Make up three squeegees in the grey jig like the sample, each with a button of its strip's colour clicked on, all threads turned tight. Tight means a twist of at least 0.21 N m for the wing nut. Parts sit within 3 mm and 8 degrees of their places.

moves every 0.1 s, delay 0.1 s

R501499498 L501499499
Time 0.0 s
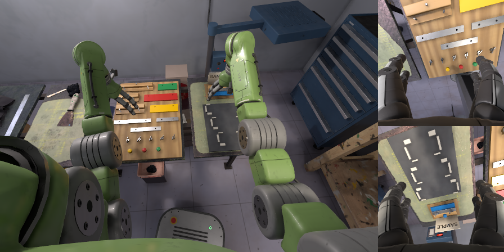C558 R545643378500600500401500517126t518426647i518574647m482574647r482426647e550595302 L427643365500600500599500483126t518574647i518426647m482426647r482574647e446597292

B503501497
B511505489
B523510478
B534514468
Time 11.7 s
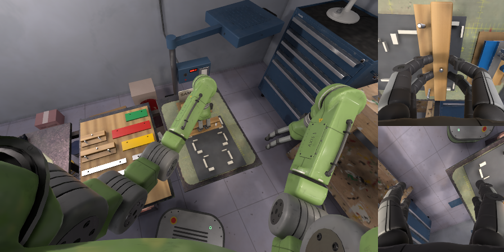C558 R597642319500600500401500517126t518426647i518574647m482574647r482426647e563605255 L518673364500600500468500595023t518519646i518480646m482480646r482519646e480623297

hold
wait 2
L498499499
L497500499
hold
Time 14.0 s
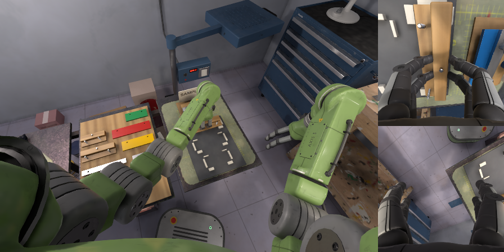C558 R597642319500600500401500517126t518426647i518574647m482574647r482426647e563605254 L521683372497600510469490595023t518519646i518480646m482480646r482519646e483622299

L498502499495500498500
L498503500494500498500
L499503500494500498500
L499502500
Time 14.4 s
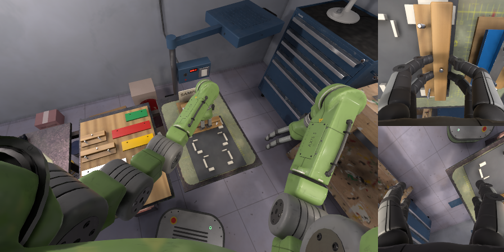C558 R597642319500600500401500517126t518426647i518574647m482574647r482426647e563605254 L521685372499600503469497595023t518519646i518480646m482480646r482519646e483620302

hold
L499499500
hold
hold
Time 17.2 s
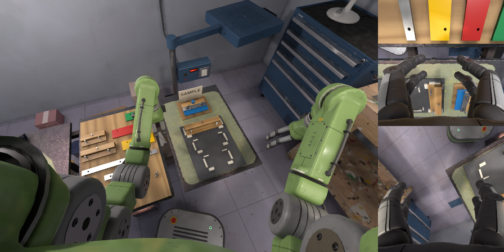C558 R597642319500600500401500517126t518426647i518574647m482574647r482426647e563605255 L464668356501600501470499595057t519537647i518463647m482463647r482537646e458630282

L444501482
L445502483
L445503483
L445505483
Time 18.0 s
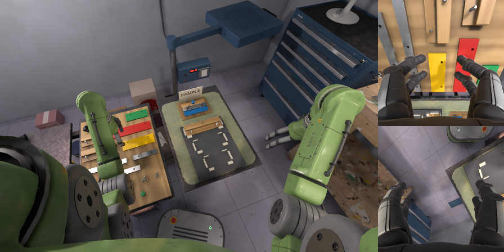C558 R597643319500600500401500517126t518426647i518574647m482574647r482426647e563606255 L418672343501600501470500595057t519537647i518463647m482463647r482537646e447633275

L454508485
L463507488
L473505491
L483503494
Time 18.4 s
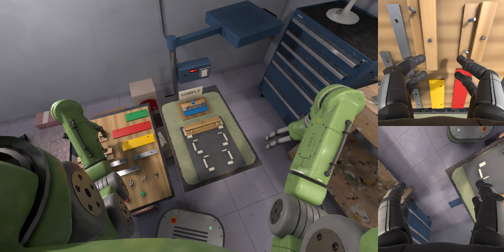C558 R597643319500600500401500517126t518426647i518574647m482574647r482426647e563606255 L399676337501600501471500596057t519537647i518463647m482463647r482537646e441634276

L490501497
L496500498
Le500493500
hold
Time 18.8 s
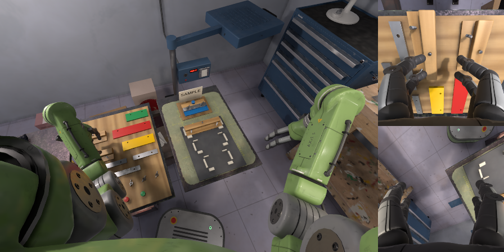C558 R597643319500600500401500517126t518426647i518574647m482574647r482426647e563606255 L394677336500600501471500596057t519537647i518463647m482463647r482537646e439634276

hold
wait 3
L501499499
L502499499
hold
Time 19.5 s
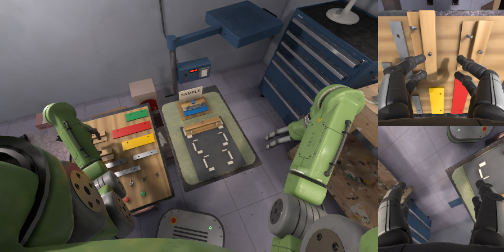C558 R597643319500600500401500517126t518426647i518574647m482574647r482426647e563606255 L394677336500600501471500596057t519537647i518463647m482463647r482537646e440633276

hold
hold
L497500492500499500500t500495500i500505500m500505500r500495500
L495502485
L494507481500498500500t500494500i500505500m500505500r500495500
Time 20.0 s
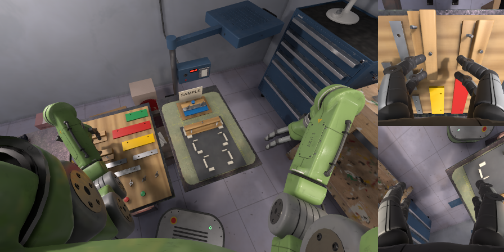C558 R597643319500600500401500517126t518426647i518574647m482574647r482426647e563606255 L394677335500600501470500595056t519536647i518464647m482464647r482536647e440633275

L494512483t500494500i500505500m500505500r500495500
L496514489t500494500i500505500m500505500r500495500
L499514495t500494500i500505500m500505500r500495500
L500512499t500494500i500505500m500506500r500495500
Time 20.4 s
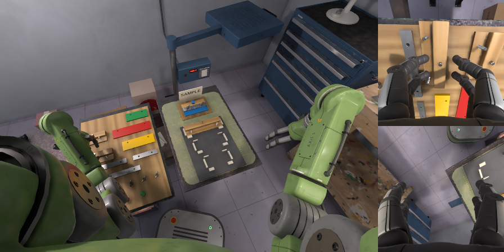C558 R597643319500600500401500517126t518426647i518574647m482574647r482426647e563606255 L392681329500600501468499595041t519528647i518471647m482470647r482529647e441635272

L501510499t500494500i500505500m500506500r500495500
L501506499t500494500i500505500m500506500r500495500
Lt500494500i500505500m500506500r500495500
Lt500499499i500505500m500501500r500495500
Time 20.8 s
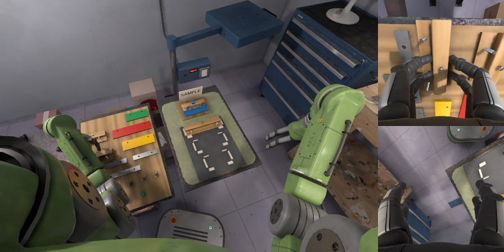C558 R597643319500600500401500517126t518426647i518574647m482574647r482426647e563606255 L392686328500600500469500595028t519521647i518476647m482477647r482523647e442637271

Li500500499r500495500
Lt500492497i500508497m500509497r500493498
Lt500481493i500523491m500524491r500479491
Lt500472487i500537482m500537481r500466482
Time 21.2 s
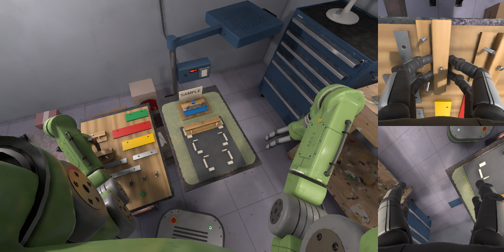C558 R597643319500600500401500517126t518426647i518574647m482574647r482426647e563606255 L392686329500600500469500595026t519519647i518478646m482478647r482520647e442637271

Lt500470485i500540478m500540478r500463479
Li500540479
L500497499m500539479
L500488499
L502477500
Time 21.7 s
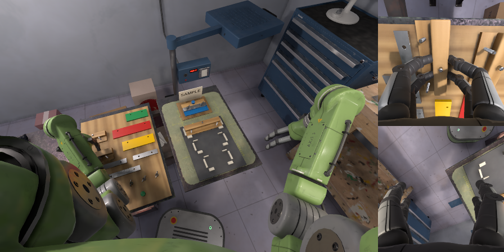C558 R597643319500600500401500517126t518426647i518574647m482574647r482426647e563606255 L392685328500600500469500595023t519518646i518479646m482479646r482519646e442637271

L511468503
L523466506
L537474510
L549486513
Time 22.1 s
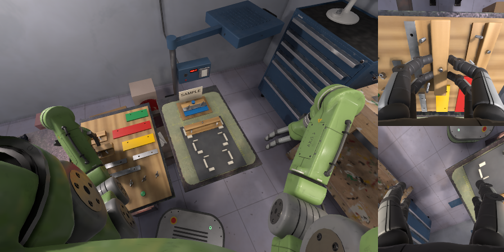C558 R597643319500600500401500517126t518426647i518574647m482574647r482426647e564606255 L398673330499600501468499595023t519518646i518479646m482479646r482519646e443634272

L554494514
L555495514
L555496514500499499500
L555497513
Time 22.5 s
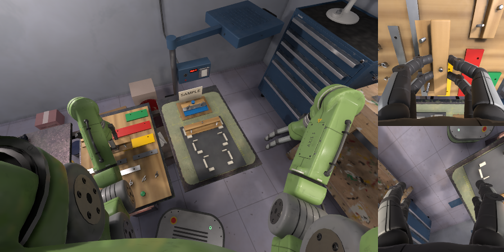C558 R597643319500600500401500517126t518426647i518574647m482574647r482426647e563606255 L419670336499600500468499595023t519518646i518479646m482479646r482519646e449632269

L556497511500500499500
L556497510
L556498509
L556499508
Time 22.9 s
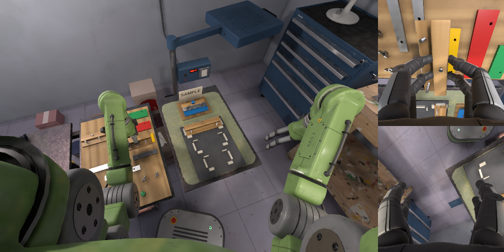C558 R597643319500600500401500517126t518426647i518574647m482574647r482426647e563606255 L442669341499600500468500595023t519518646i518479646m482479646r482519646e454630268

L557499507
L557499505
Re500501500 L557500504e510492506
L557501502
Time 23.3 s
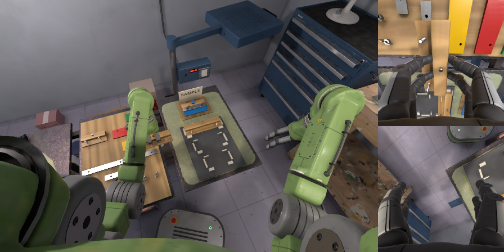C558 R597643319500600500401500517126t518426647i518574647m482574647r482426647e563606255 L465669344499600500468500595023t519518646i518479646m482479646r482519646e458628270

L557501501
L557502499
L556503498
L556504498
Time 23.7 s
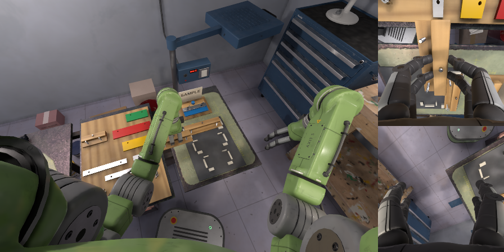C558 R597644319500600500401500517126t518426647i518574647m482574647r482426647e563607255 L489671344499600500468500595023t519518646i518479646m482479646r482519646e463626273

L556505497
L555505497
L551505496
L546504496
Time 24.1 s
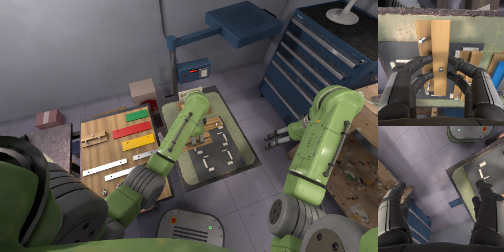C558 R597644319500600500401500517126t518426647i518574647m482574647r482426647e563607255 L512673343499600500468500595023t519518646i518479646m482479646r482519646e471624278

L536503497
L527502498
L517501498
L509500498
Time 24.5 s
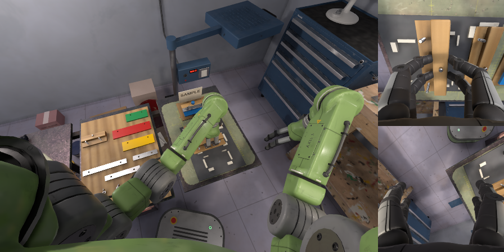C558 R597644319500600500401500517126t518426647i518574647m482574647r482426647e563607255 L526675342499600500468500595023t519518646i518479646m482479646r482519646e478623282

L503500499
hold
hold
hold
L499499499
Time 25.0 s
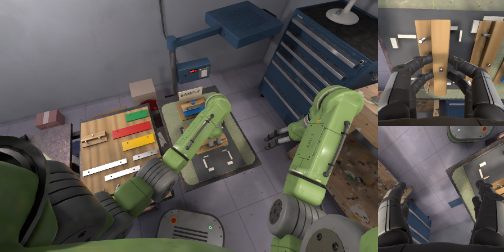C558 R597644319500600500401500517126t518426647i518574647m482574647r482426647e563607255 L528675342500600500468500595023t519518646i518479646m482479646r482519646e480622283

hold
L498499499
hold
L498499499
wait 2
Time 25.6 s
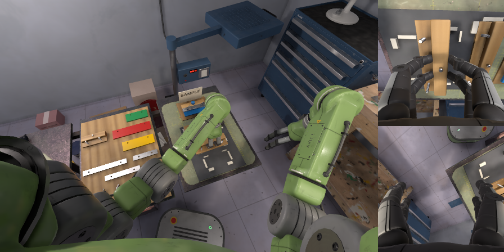C558 R597644319500600500401500517126t518426647i518574647m482574647r482426647e563607255 L527675342500600500468500595023t519518646i518479646m482479646r482519646e479622283

L501506507503500500500
L503513515507501500500
L503516518508501500500t500472486r500463479
L503516517508501499500
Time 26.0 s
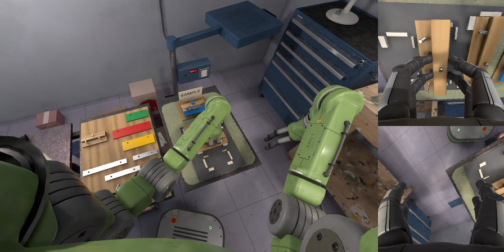C558 R597644319500600500401500517126t518426647i518574647m482574647r482426647e563607255 L528679347500600506469494595023t519518646i518479646m482479646r482519646e480624283

L501513510
L500509503e500507500
L498505499500500501500
L497502498500500502500
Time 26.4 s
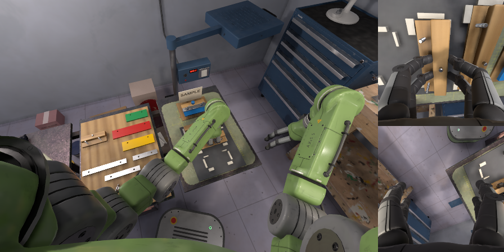C558 R597643319500600500401500517126t518426647i518574647m482574647r482426647e563606255 L529683350500599511469490595023t519518646i518479646m482479646r482519646e480625283

L498501498500500503500
L499502498499500503500
L499502497
L499501497498500500500
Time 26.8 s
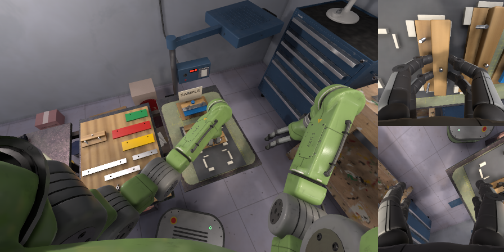C558 R597643319500600500401500517126t518426647i518574647m482574647r482426647e563606255 L528684350496599510469489595023t519518646i518479646m482479646r482519646e481625284

L498502498496500499500
L498502500495500498500
L498503500494500498500
L498503500494500498500
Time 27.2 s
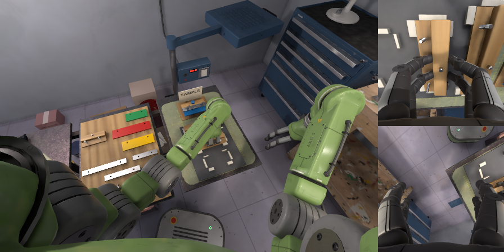C558 R597643319500600500401500517126t518426647i518574647m482574647r482426647e563606255 L529685350498600505469495595023t519518646i518479646m482479646r482519646e482624286

L499502500
L499501501
hold
hold
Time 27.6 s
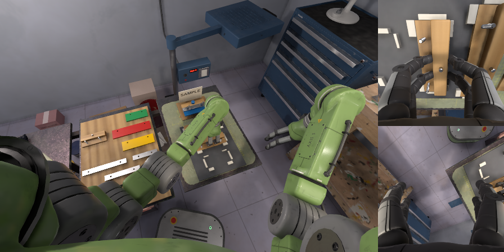C558 R597643319500600500401500517126t518426647i518574647m482574647r482426647e563606255 L529686350500600500469500595023t519518646i518479646m482479646r482519646e482623289

hold
Lt500485494i500522492m500521492r500479491
Lt500501500i500501500m500501500r500499500
L499499499i500499500m500499500r500501500
L499499499t500501500i500499500m500499500r500501500
L499499499t500501500i500499500m500499500r500501500
L499498499t500502500i500498500m500498500r500502500
L499496499t500510500i500492500m500492500r500509500
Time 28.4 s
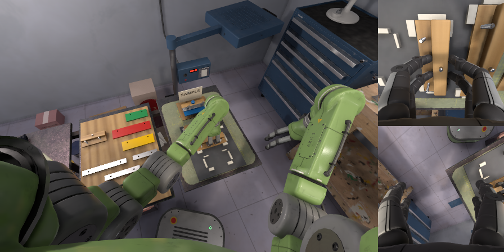C558 R597643319500600500401500517126t518426647i518574647m482574647r482426647e563606255 L529686350499600500469500595029t519521647i518476647m482477646r482521646e482623289

L499493499t500514500i500487500m500486500r500514500
L499486499t500513500r500513500
L497477500i500494500m500493500
L486471500m500498500
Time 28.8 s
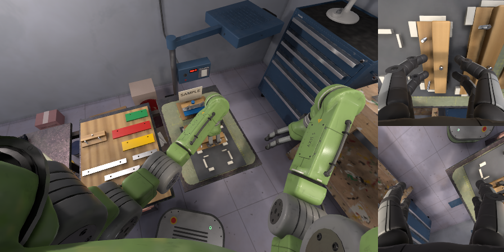C558 R597643319500600500401500517126t518426647i518574647m482574647r482426647e563606255 L528683350499600500469499595053t519534647i518465647m482465647r482533646e482623288

L472470500500499499500
L458479500
L449489500
L444495500
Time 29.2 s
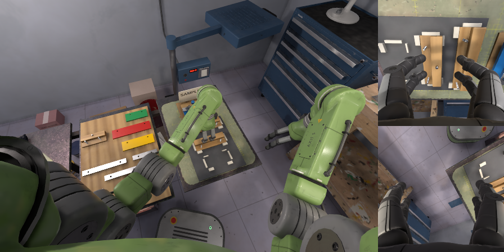C558 R597643319500600500401500517126t518426647i518574647m482574647r482426647e563606255 L519672351501600501469499595058t519537647i518464647m482463647r482537646e477621286

L444496501
L444497501
L444497501
L444498501
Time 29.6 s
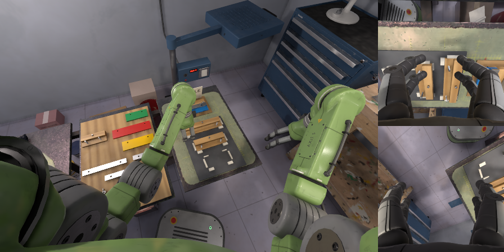C558 R597643319500600500401500517126t518426647i518574647m482574647r482426647e563606255 L496670351501600501469500595058t519537647i518464647m482463647r482537646e467623281

L445498500
L445498500
L444498500e487504498
L444498501e487505501
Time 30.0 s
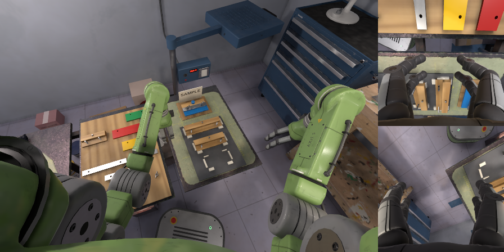C558 R597643319500600500401500517126t518426647i518574647m482574647r482426647e563606255 L473669352501600500469500595058t519537647i518464647m482463647r482537646e460625277

L445499501
L445499501500499501500
L445500500
L445501500
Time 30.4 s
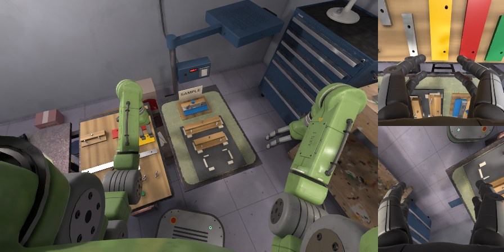C558 R597642319500600500401500517126t518426647i518574647m482574647r482426647e563605255 L450668353501600500468500595058t519537647i518464647m482463647r482537646e455625278

L445502501
L445503501
L445504501
L446505501
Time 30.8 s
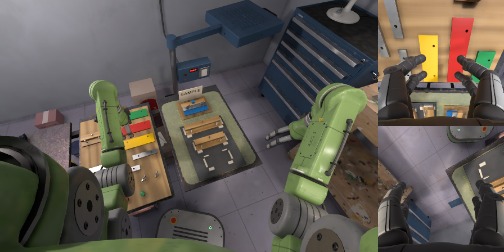C558 R597642319500600500401500517126t518426647i518574647m482574647r482426647e563605255 L427669353501600500468500595058t519537647i518464647m482463647r482537646e448625281

L446506501
L446507500
L447507500
L451507501
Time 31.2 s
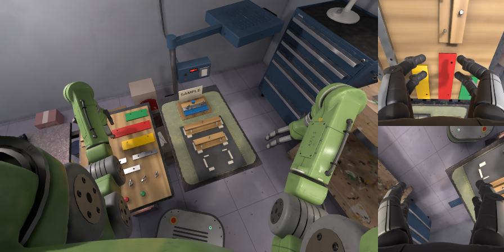C558 R597642319500600500401500517126t518426647i518574647m482574647r482426647e563605255 L404672354501600500468500595058t519537647i518464647m482463647r482537646e439625287

L456506501
L465505501
L475504500
L485502500
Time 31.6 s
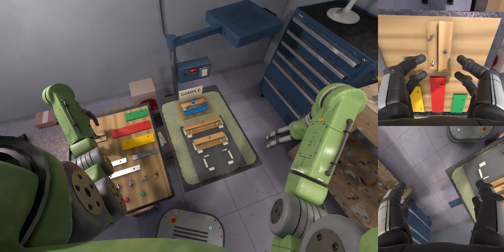C558 R597642319500600500401500517126t518426647i518574647m482574647r482426647e564605255 L386675354501600500468500595058t519537647i518464647m482463647r482537646e430622292

L492500500
L497499499
hold
hold
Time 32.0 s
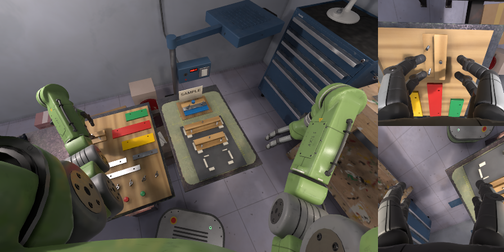C558 R597642319500600500401500517126t518426647i518574647m482574647r482426647e564605255 L381676354500600500468500595058t519537647i518464647m482463647r482537646e427621293

hold
hold
hold
L502499500
hold
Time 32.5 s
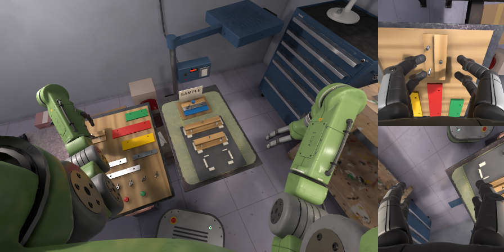C558 R597642319500600500401500517126t518426647i518574647m482574647r482426647e564605255 L381676354500600500468500595058t519537647i518464647m482463647r482537646e427621293

hold
hold
L501504498500499500500t500495500i500505500m500505500r500495500
L501509498
L501513498t500494500i500505500m500505500r500495500
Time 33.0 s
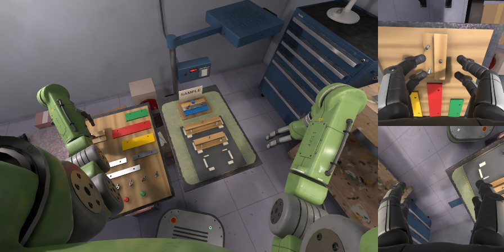C558 R597642319500600500401500517126t518426647i518574647m482574647r482426647e564605255 L382676354500600500467500595056t519536647i518464647m482464647r482536646e428622293

L500512499t500494500i500505500m500505500r500495500
L500511498t500494500i500505500m500505500r500495500
L500508499t500494500i500505500m500505500r500495500
L501507499t500494500i500505500m500505500r500495500
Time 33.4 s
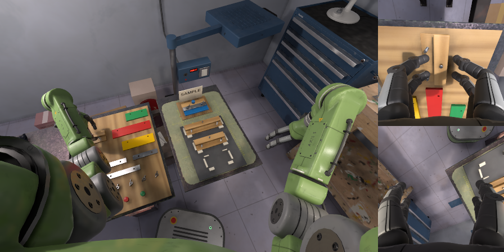C558 R597642319500600500401500517126t518426647i518574647m482574647r482426647e564605255 L382682354500600500467500594041t519528647i518471647m482471647r482530646e428623292

L501506499t500494500i500505500m500505500r500495500
Lt500494500i500505500m500505500r500495500
L501501499t500494500i500505500m500505500r500495500
Lt500499499i500505500m500505500r500495500
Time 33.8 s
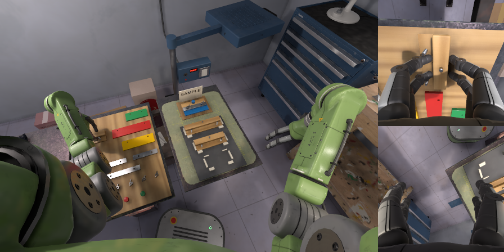C558 R597642319500600500401500517126t518426647i518574647m482574647r482426647e564605255 L382685354500600500467500594029t519521647i518476647m482476647r482524646e428624292

Lt500500499i500501500m500500499r500495500
Lt500493498i500508498m500507498r500494498
Lt500481493i500523491m500522491r500479491
Lt500472488i500536482m500536483r500466483
Lt500470485i500540478m500539479r500463479
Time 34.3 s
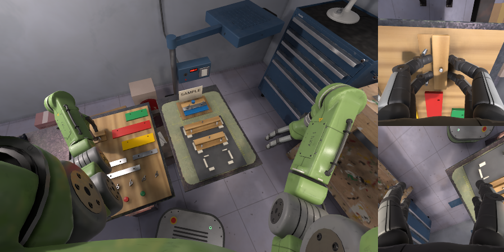C558 R597642319500600500401500517126t518426647i518574647m482574647r482426647e564605255 L382685354500600500467500594025t519519647i518478647m482479646r482520646e428624292

hold
L500497499r500464480
L500488499
L502478499
L512468498
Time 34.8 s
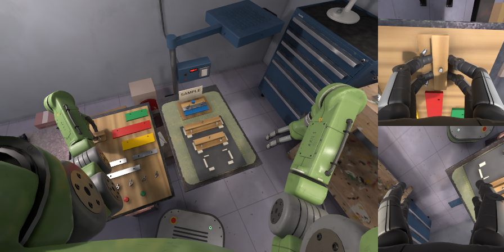C558 R597642319500600500401500517126t518426647i518574647m482574647r482426647e564605255 L382683354500600500467500594023t519518646i518479646m482479646r482519646e428623292

L525465496
L544473495
Re500499501 L560485493e530509484
L568493492
